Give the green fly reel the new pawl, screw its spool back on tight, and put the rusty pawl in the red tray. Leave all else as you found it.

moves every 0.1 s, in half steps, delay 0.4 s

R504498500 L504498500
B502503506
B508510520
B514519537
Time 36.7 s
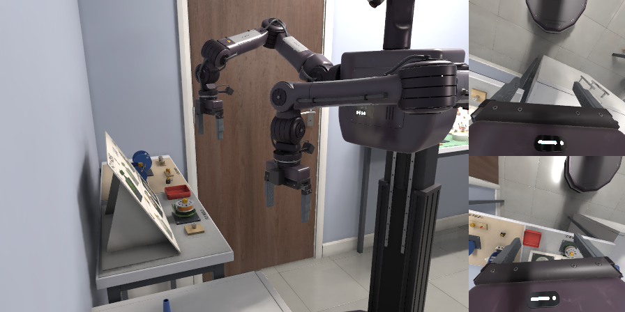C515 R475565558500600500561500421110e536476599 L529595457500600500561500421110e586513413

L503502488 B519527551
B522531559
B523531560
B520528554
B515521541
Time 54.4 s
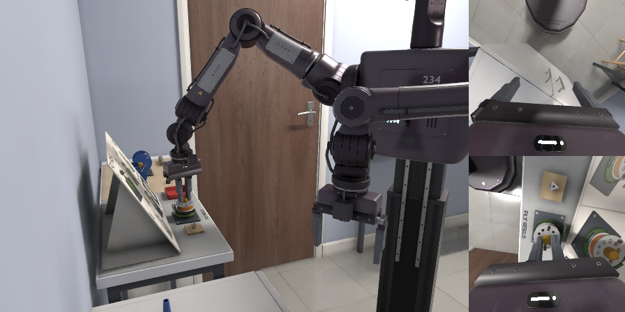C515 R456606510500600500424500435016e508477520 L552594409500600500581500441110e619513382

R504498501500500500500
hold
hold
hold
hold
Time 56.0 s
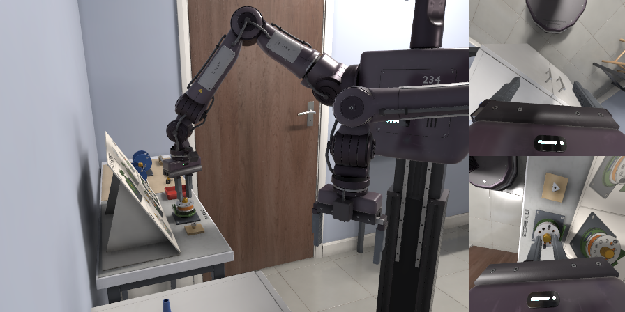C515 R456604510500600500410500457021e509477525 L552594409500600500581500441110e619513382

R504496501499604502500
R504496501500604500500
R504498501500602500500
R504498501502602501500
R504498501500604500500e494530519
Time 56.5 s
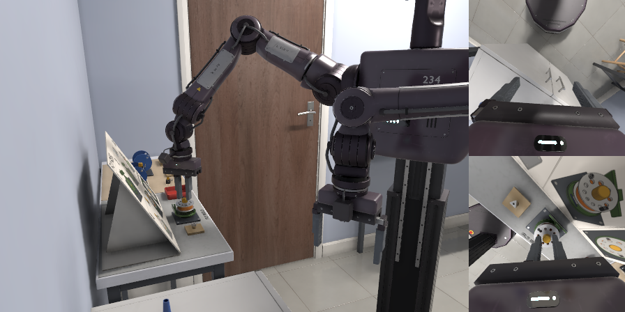C515 R456604510500600500410500543021e509482534 L552595409500600500581500441110e619513382

R504498501500604500500
R504498501500604500500
R504498501500602500500
R504496501502602501500
R504496501500604500500
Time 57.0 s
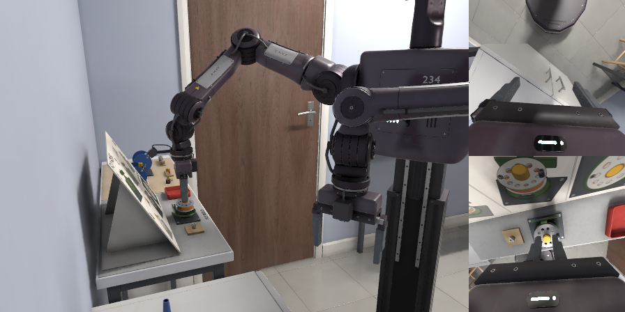C515 R456604510500600500487500599021e509490543 L552594409500600500581500441110e619513382

R504498501500602500500
R504498501500602500500
R504498501500604500500
R506498502500604500500
R506498502501602498500
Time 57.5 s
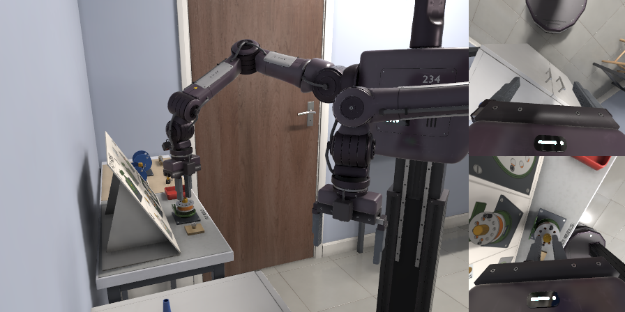C515 R456604510500600500576500565021e510498549 L552595409500600500581500441110e619513382

R504498501500602500500
R504498501500604500500
R506496502500604500500
R506498502502602501500
R504498501500602500500
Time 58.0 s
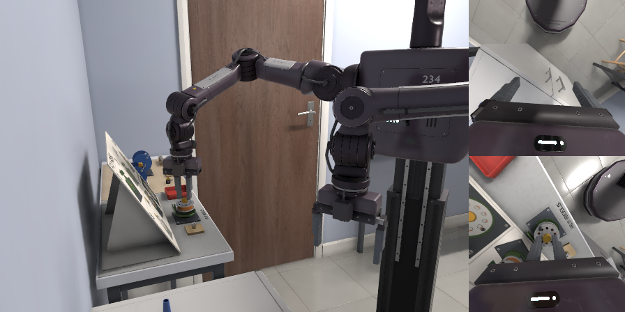C515 R456604510500600500596500472021e510504552 L552594409500600500581500441110e619513382

R504498501500604500500
R504496501500604500500
R504500501500596500500
R504506501500560500500
R504510501
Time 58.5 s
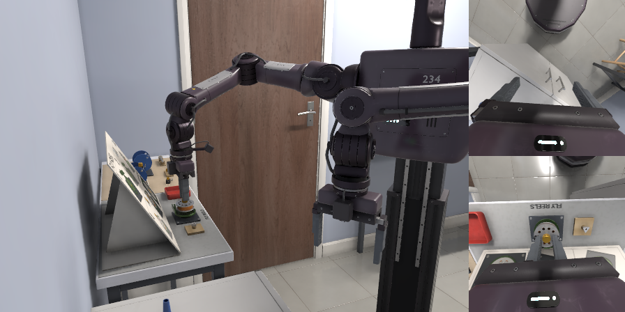C515 R456604510500600500529500404021e510507554 L552594409500600500581500441110e619513382

R504506501
hold
hold
R506498502500500500479
hold
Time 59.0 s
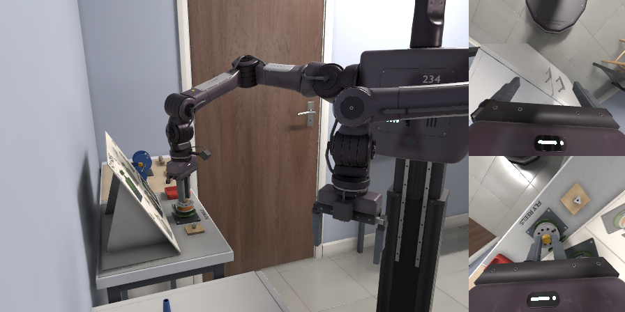C515 R456606510500600500464500407021e510509554 L552594409500600500581500441110e619513382

R504498501
hold
hold
hold
R502498501499476502500
R502498501499434502500
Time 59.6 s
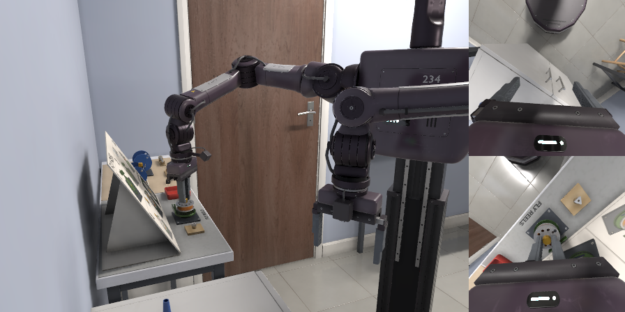C515 R456606510501600500464500407016e510509554 L552594409500600500581500441110e619513382

R502498501500406500500
R502498501500398500500
R502498501499396502500
R502498501499396502500
R502498501499396502500e496496492
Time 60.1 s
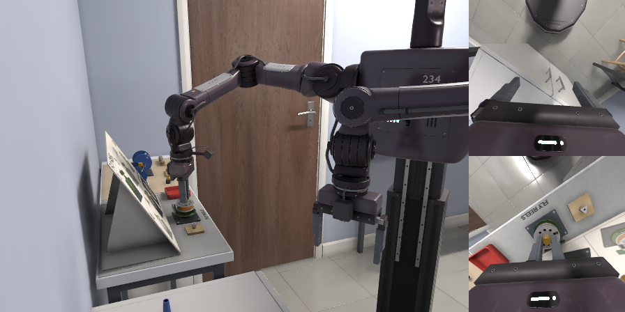C515 R456606510500600500496500400016e510509554 L552594409500600500581500441110e619513382

R502498501500396500500
R502498501500398500500
R502498501497396501500
R504498501497396501500
R504498501500396500500
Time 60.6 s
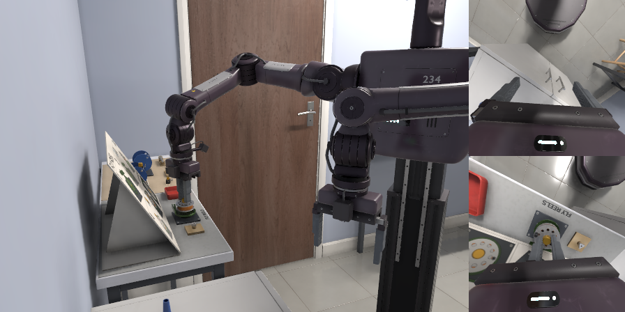C515 R456606510501600501587500451016e509507552 L552595409500600500581500441110e619513382

R504498501500396500500e495486488
R504498501500396500500
R504498501500398500500
R504498501500398500500
R504498501500396500500
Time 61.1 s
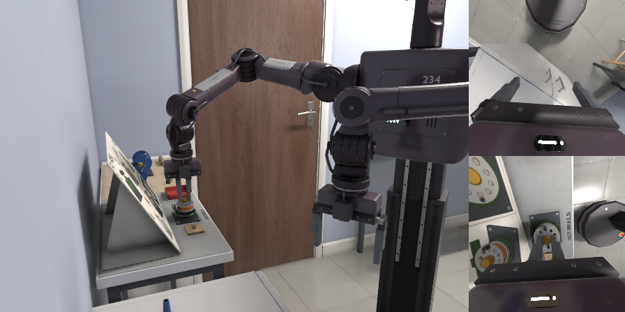C515 R456606510500600500593500537016e509504551 L552594409500600500581500441110e619513382

R504498501500396500500
R504498501500396500500e496468472
R504498501498396499500
R504498501500398500500
R504498501500398500500
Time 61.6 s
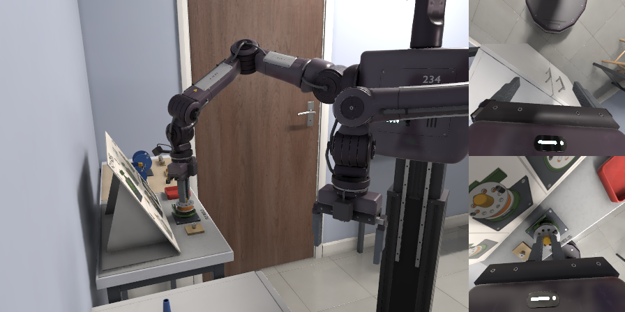C515 R456606510500600500520500598016e509497548 L552595409500600500581500441110e619513382

R504498501500396500500
R504498501500396500500
R504498501500398500500
R504498501500398500500
R504498501500396500500
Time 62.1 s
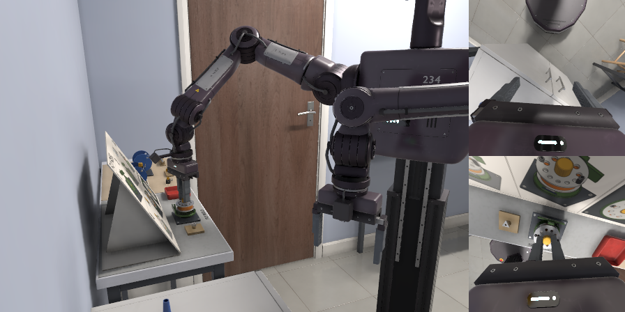C515 R456606510500600500429500570016e508488540 L552594409500600500581500441110e619513382

R504498501500396500500
R504498501500398500500
R502498501500396500500
R502498501500396500500
R502498501500398500500
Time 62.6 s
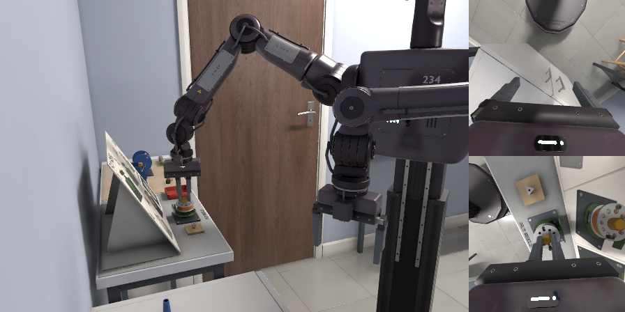C515 R456606510500600500405500469016e508480528 L552595409500600500581500441110e619513382

R502498501500422500510
R502498501500462500505
hold
hold
hold
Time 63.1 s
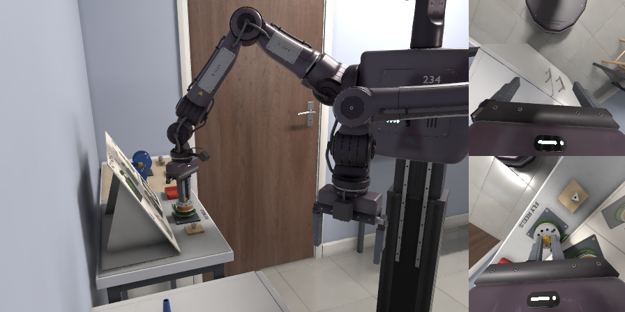C515 R456606510500600500462500408016e508477518 L552594409500600500581500441110e619513382

hold
R504496501
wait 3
R502492501
R502486501500508500500
R504488501500544500500
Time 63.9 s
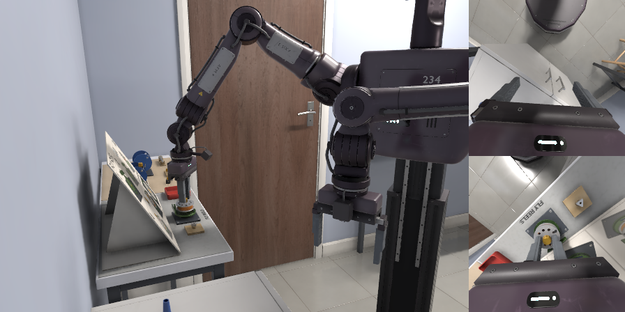C515 R456606510500600500471500404021e509476516 L552594409500600500581500441110e619513382

R504494501500582500500
R502498501500598500500
R502498501500600500500
R504498501502602501500
R504498501502602501500
R503498499500602500500
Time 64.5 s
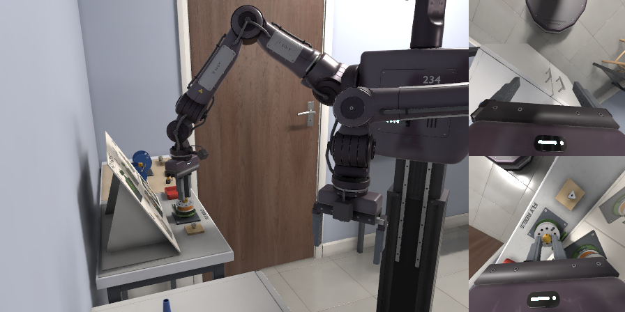C515 R456604510500600500441500419021e509476521 L552595409500600500581500441110e619513382

R504498501500602500500
R504498501500602500500
R502498501501602503500
R502498501502602501500
R504496501500602500500
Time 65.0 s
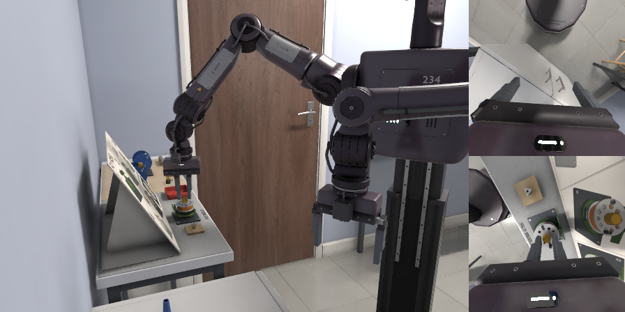C515 R456604510501600500401501513021e509482534 L552595409500600500581500441110e619513382

R504496499500602500500
R504498501500602500500
R504498501500602500500
R504498501502602501500
R504498501502602501500
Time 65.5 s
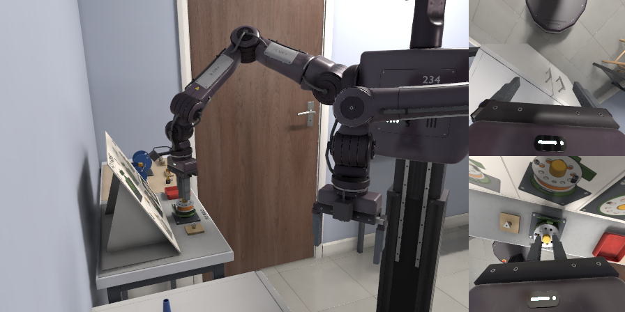C515 R456604510500600500456500590021e509490544 L552595409500600500581500441110e619513382

R506498502500602500500
R506498502500602500500
R503498503502602501500
R504498501502602501500
R506498502500602500500
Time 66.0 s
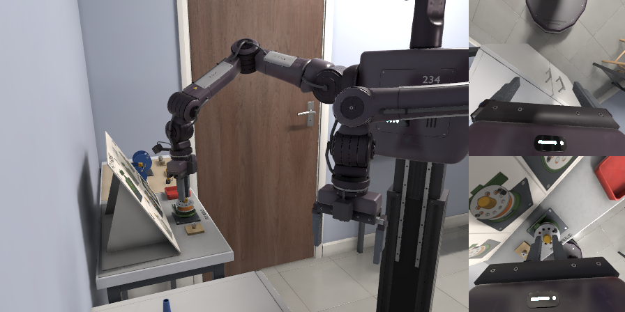C515 R456604510500600500551500586021e510499550 L552595409500600500581500441110e619513382

R506498502500602500500
R504496501500602500500
R504498501500602500500
R504498501500602500500
R504498501500602500500
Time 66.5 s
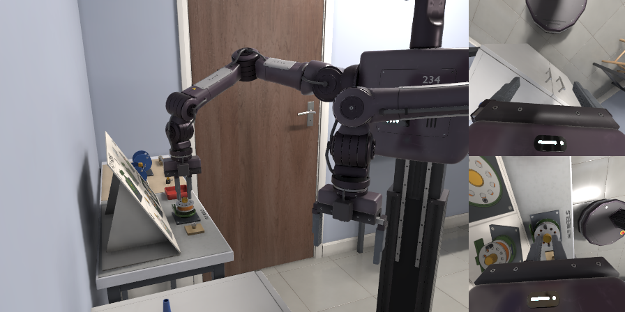C515 R456604510500600500599500516021e510503552 L552595409500600500581500441110e619513382

R504496501500602500500
R506498502500602500500
R506498502500602500500
R504498501500602500500
R504498501502598501500
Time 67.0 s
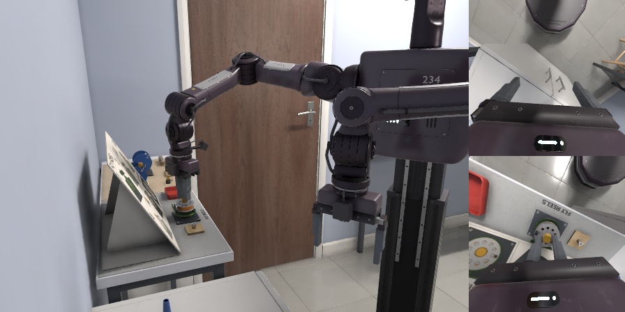C515 R456604510500600500568500427021e510507553 L552595409500600500581500441110e619513382

R504504501502574501500
R504508501500546500500
R504506501500522500500
hold
hold
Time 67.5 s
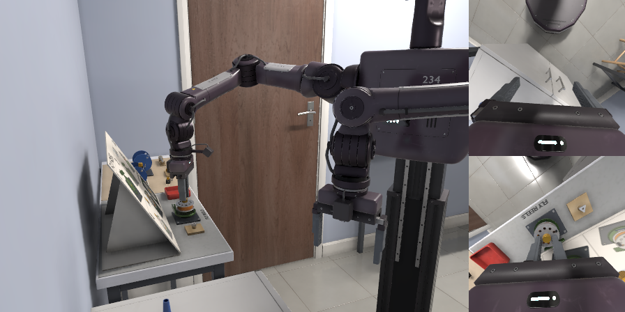C515 R456604510500600500478500402021e510509554 L552594409500600500581500441110e619513382

R504496501499500502479
hold
R504498501
hold
hold
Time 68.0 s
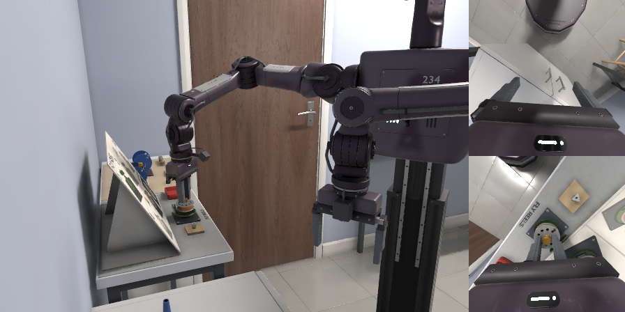C515 R456606510501600500457501410021e510510554 L552595409500600500581500441110e619513382

hold
R504498501500492500500
R504498501500456500500
R504498501500416500500
R504498501500398500500
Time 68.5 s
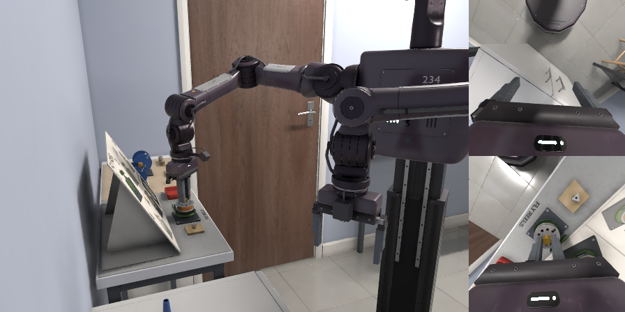C515 R456606510500600500457500410016e510509554 L552594409500600500581500441110e619513382

R504498501500398500500
R504498501500396500500
R504498501500396500500
R504498501500398500500
R504498501500396500500e494500492
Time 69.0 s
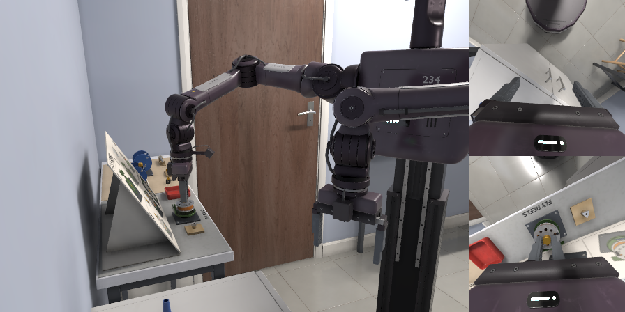C515 R456606510500600500509500400016e510509554 L552595409500600500581500441110e619513382

R504498501500396500500
R504498501500398500500
R504498501500396500500
R504498501500396500500
R504498501500396500500e497488491
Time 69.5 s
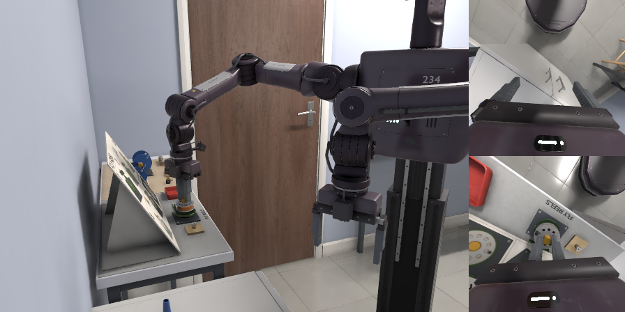C515 R456606510500600500588500453016e510507553 L552594409500600500581500441110e619513382

R504498501500396500500
R504498501500398500500
R504498501498398499500
R504498501500396500500
R504498501500396500500
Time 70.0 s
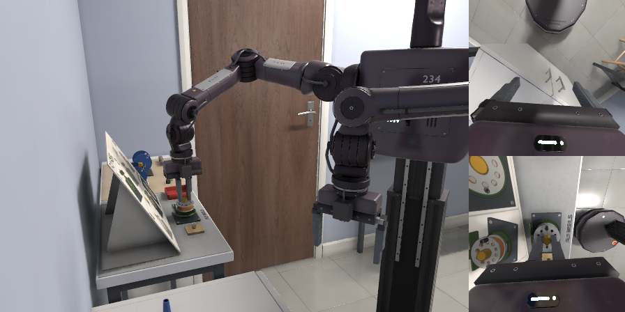C515 R456606510500600500587500549016e509503551 L552595409500600500581500441110e619513382

R504498501500396500500
R502498501500396500500
R502498501500396500500e495468467
R502498501500398500500
R502498501500398500500
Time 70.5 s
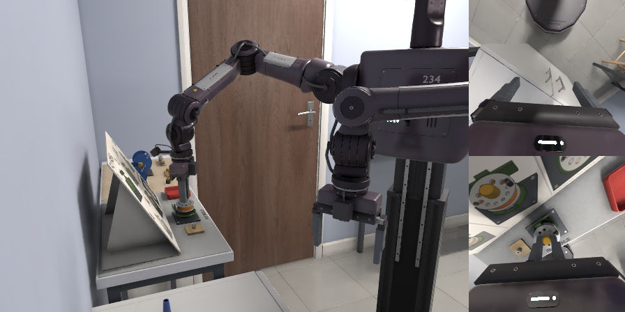C515 R456606510500600500498500600016e509495547 L552594409500600500581500441110e619513382

R502498501498396499500
R502498501498396499500
R502498501499396502500
R502496501499396502500
R502496501500398500500
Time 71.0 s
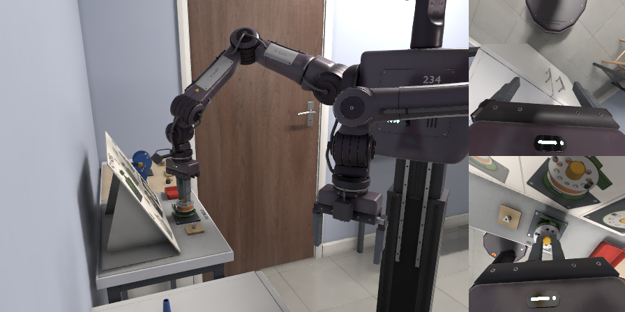C515 R456606510500600500421500561016e508488540 L552594409500600500581500441110e619513382

R502494501500398500500
R502494501500398500500
R502492501500396500500
R502490501500404500500
R504492501500442500500
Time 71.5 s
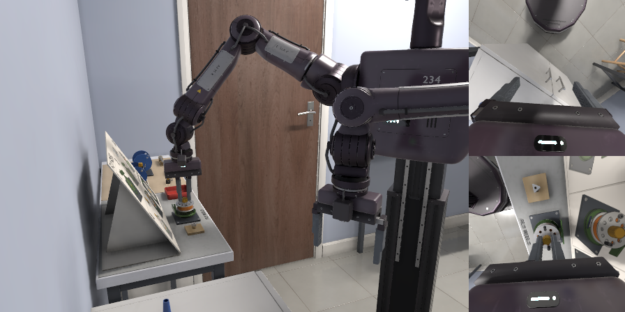C515 R456606510500600500406500466016e508481530 L552595409500600500581500441110e619513382

R504496501500480500500
hold
hold
hold
R504488501
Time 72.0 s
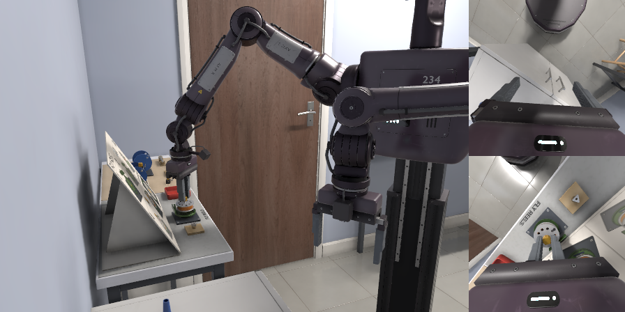C515 R456605509500600500463500407016e509476520 L552594409500600500581500441110e619513382

R503480503499508502500
R504478516499544502500
R506482529500584500500
R506488542501600498500
R506494550500602500500
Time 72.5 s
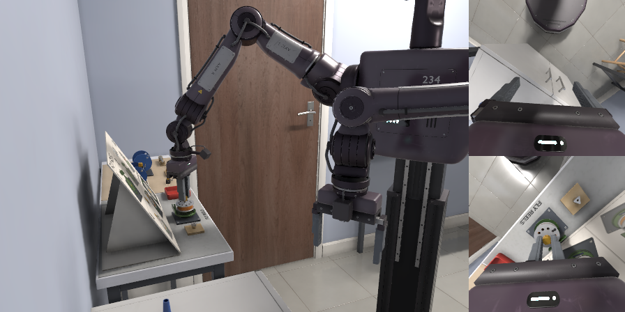C515 R456604510500600500463500407016e510475520 L552595409500600500581500441110e619513382

R505500552500604500500
R505506552500604500500
R505520545502602501500
R505534537502604501500
R505542525502604501500
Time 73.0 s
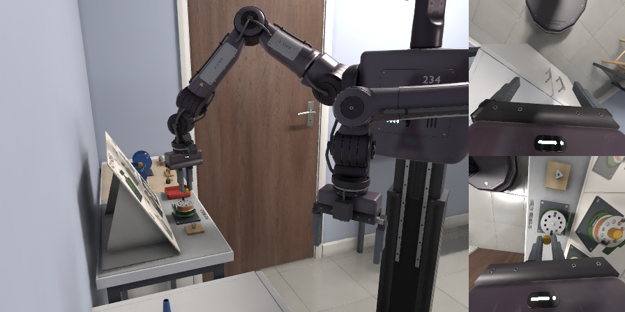C515 R457601518500600500411500454016e512476532 L552594409500600500581500441110e619513382

R504542516500602500500
R503540509500602500500
R503534505501604503500
R503526503502604501500
R504520501500596500500
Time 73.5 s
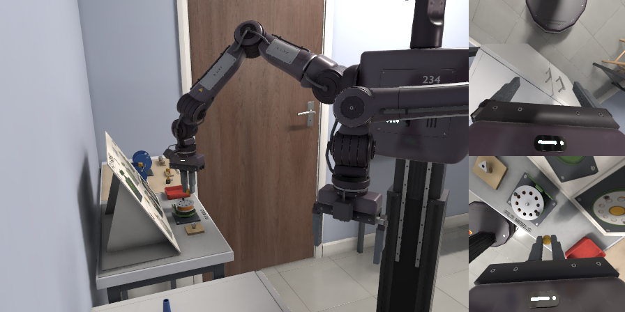C515 R457608529500600500414500551016e512486545 L552594409500600500581500441110e619513382

R504514501500558500500
R504510501502520501500
R504506501
hold
R502500501
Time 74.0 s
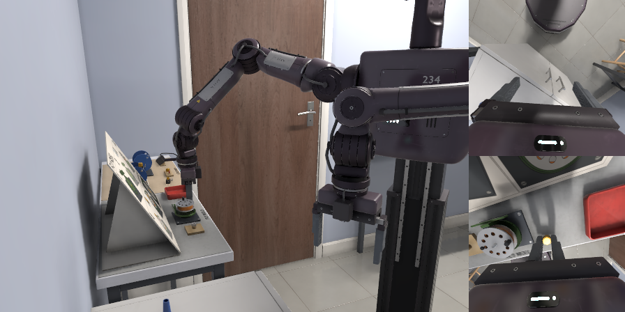C515 R457617531501600500493500600016e511497552 L552594409500600500581500441110e619513382

hold
hold
hold
R502500501499500502510
R504500501499500502508
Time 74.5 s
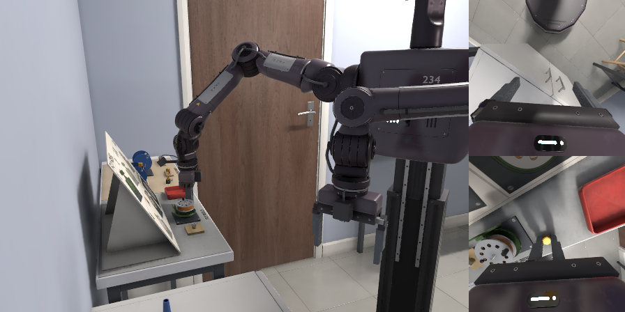C515 R457619531500600500502500600016e511499552 L552594409500600500581500441110e619513382

hold
hold
hold
hold
R502482501500500500540
R502456501500500500540
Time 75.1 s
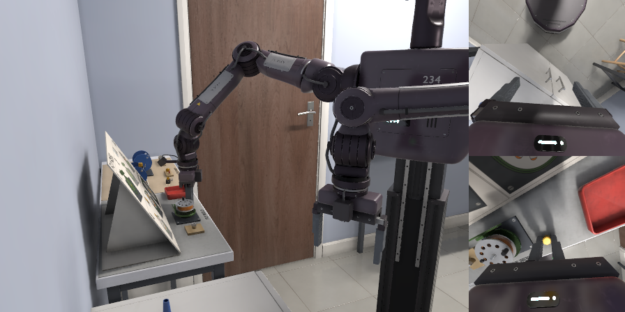C515 R457619531500600500502500600016e511499552 L552595409500600500581500441110e619513382

R504446499500524500540
R504454499500566500540
R504462495500594500536
R503462490500602500500
R501460484500604500500
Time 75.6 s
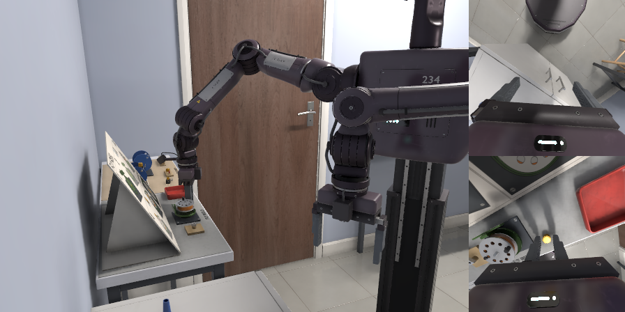C515 R457615531500600500502500600024e512496552 L552595409500600500581500441110e619513382

R502464473500604500500
R503474463500604500500
R503484457500604500500
R501492456500604500500
R499498456500604500500
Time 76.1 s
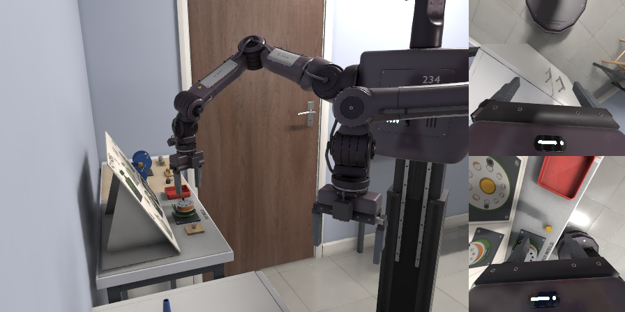C515 R457604529500600500575500566071e516494556 L552594409500600500581500441110e619513382

R500502458500602500500
R503506463500604500500
R503510471500604500500
R503514482500604500500
R503524490500580500500
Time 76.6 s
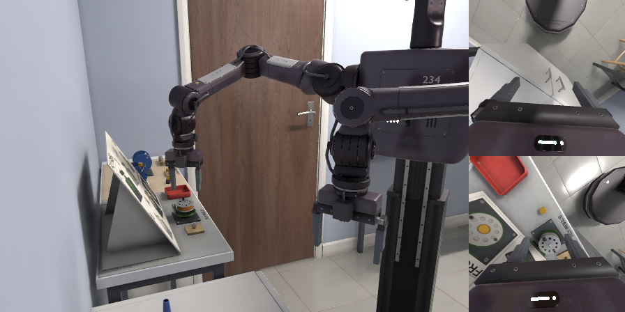C515 R457600517500600500596500473071e513502557 L552595409500600500581500441110e619513382

R503534497500538500500
R504536501
R504530501
R504522501
R504514501
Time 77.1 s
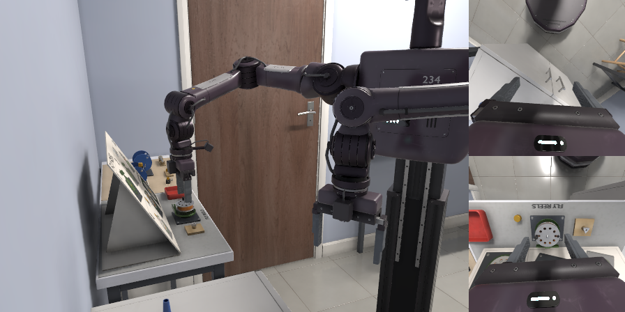C515 R456605510500600500536500407071e510511555 L552594409500600500581500441110e619513382

R504506501499500502460
R504500501500500500460
R504498501500500500460
hold
hold
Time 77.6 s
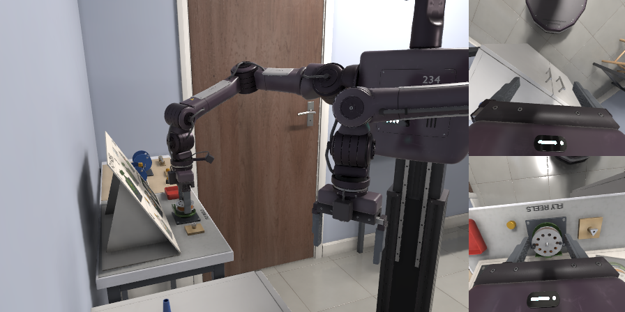C515 R456613510500600500532500405071e509514553 L552594409500600500581500441110e619513382

R504496501500500500460
R504496501500500500490
R502498501500500500490
R502498501500500500490
hold
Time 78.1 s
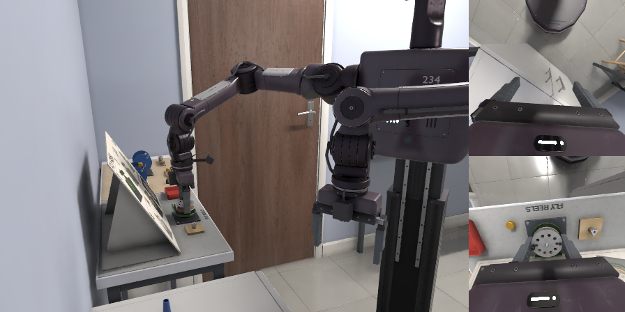C515 R456613510500600500532500405056e509514553 L552595409500600500581500441110e619513382

hold
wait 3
R504486501
R504474501
R504464501
R504458501
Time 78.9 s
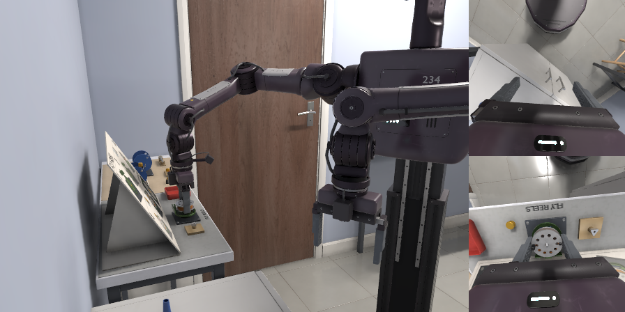C515 R456613510501600500532500405056e509514553 L552595409500600500581500441110e619513382

R504460501
R501464504
R488472526
R473482552
R464498570
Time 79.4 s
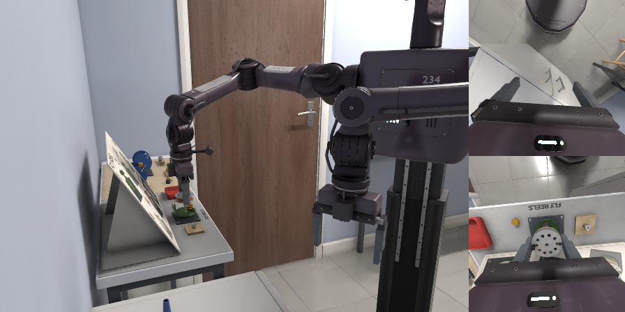C515 R456605510500600500532500405056e510511554 L552594409500600500581500441110e619513382

R459514577
R468542563
R481566542
R491568522
R500552508
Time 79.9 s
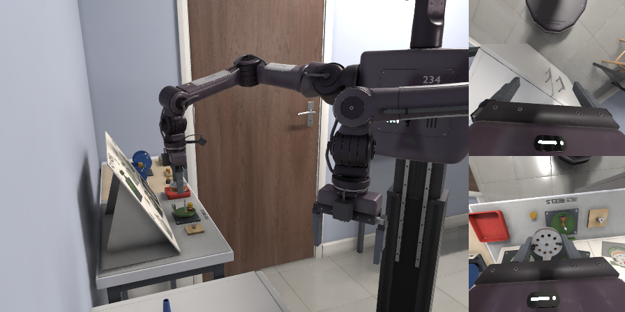C515 R449601522501600500532500405056e511508555 L552594409500600500581500441110e619513382

R503532503
R504514501
R506506500
R504504499
R504500501
